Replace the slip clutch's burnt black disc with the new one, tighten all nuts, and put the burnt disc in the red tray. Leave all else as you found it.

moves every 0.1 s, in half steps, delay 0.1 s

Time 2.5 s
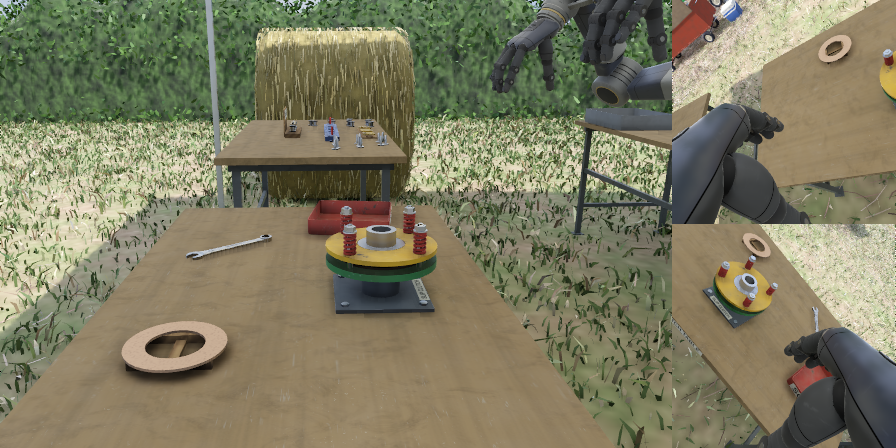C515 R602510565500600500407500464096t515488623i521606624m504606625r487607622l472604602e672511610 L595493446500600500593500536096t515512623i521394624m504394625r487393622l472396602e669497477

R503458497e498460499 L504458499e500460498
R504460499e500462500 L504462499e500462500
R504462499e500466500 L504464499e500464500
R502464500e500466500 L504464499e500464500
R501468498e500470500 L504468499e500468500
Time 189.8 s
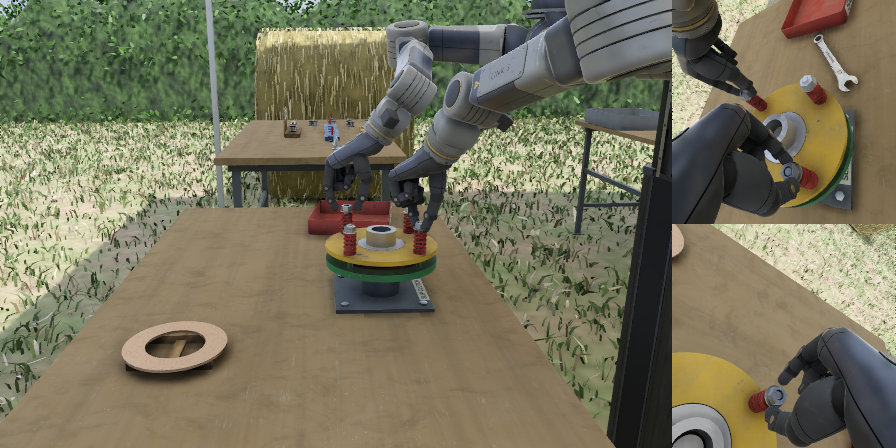C515 R506561514500600500403500524014t514527624i515567625m507544570r490541562l479539557e542489585 L537561486500600500563500422004t513467624i516440626m507455564r490457557l478458551e569488391

R502498501500588500500e478522425 L502502500498414499500
R504500501500566500500m500500502r500500502l500500502 L502502500498402500500t506484495m500500499r499500499
R502498501502528500500m500500502 L502502500498400500500
Rm500500502 L504502501498428500500e453548571
Rm500500502r500499501
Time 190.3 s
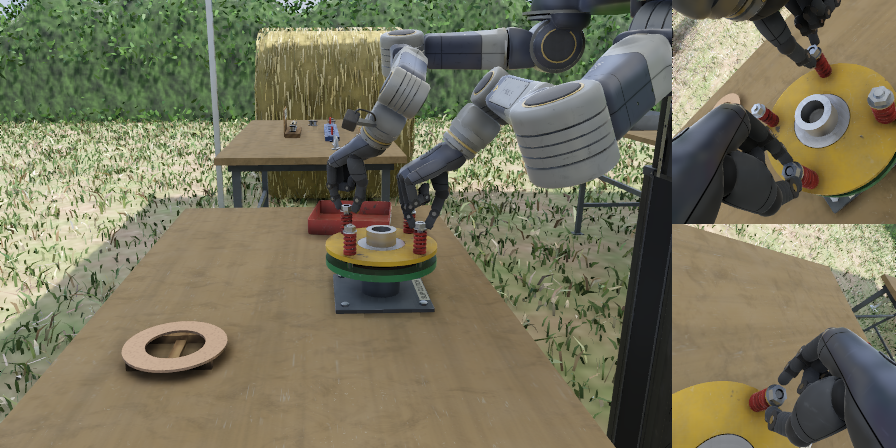C515 R506561515500600500428500569014t514527624i515567625m506543572r490541565l478539559e537494571 L536561485500600501600500492005t516467624i516441626m507455563r490457556l478458551e561514402

L505502503498492499500
L504502501498498499500
R502500500i500499500 Lt503485495i503516494
R502500500t500504500i500495500 Lt501493498i501507498
Lt499500500i499500500
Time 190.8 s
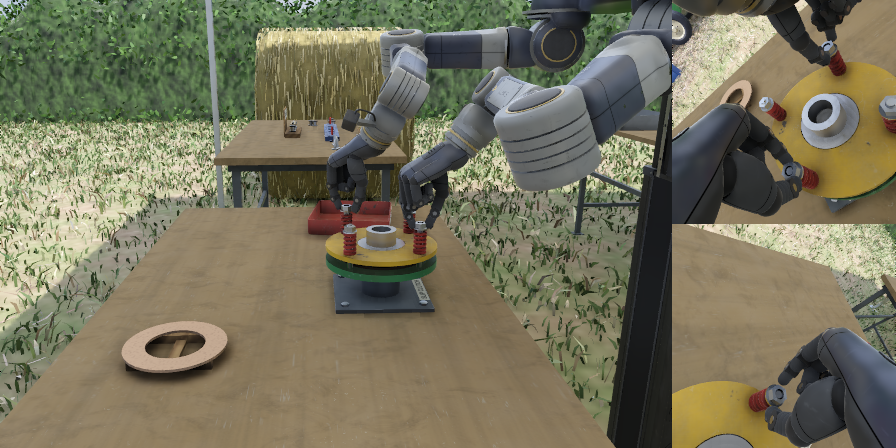C515 R506561514500600500427500569013t514527624i515567625m506543574r490540566l478539559e537494571 L536561485499600501600501499005t516467624i516441626m507455563r490457556l478458551e559516407

R504500499500496500500i500495500 L505502503500504498500t500502500i499498500
R504500499500490500500t500503501i500500499 L504502501500512498500t500503500i500497500
R502500500498458500500 L502502500498542499500t501504500i500497500
R502500501498418500500t501500500i501496499e519476571 L502502500498580499500t500505500i500494499m500500502r500501502l500501501e549444424
R502498501500402500500t501505498i501490499m500500499r500500499l501500499 L504500501500596500500t500503500i500495499m500501506r500502506l501502505
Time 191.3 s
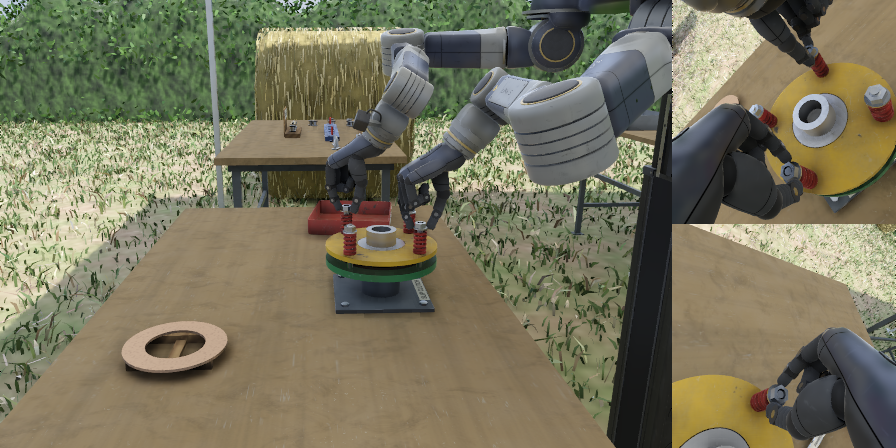C515 R506562514500600500413501550008t515531625i515565625m506544574r490540566l478539559e538493574 L537562486500600500597500475011t515472624i515436626m507455563r490457556l478458551e561513403

R502498501500404500500i501491499m500500497r500500497l501501498 L504498501500594500500i500496499m500501504r500500505l500501503
R504498501500414500500t500506498m500500497e534474574 L502498500500586500500i500499500m500501507r500501503l501501505e519404469
R504500501498428500500m500500497r500500497l500500498 L498498500502570500500i500501500r500500502l501501504
R502500501498438500500t499506498i501491497m500500497r500501498l500500498e527480543 L498498499502558500500m500500502r500500502e491418506
R504502501500442500500t500508498i502490497m500500497r500501498l500500498 L500498498502556500500m499500502r500500502
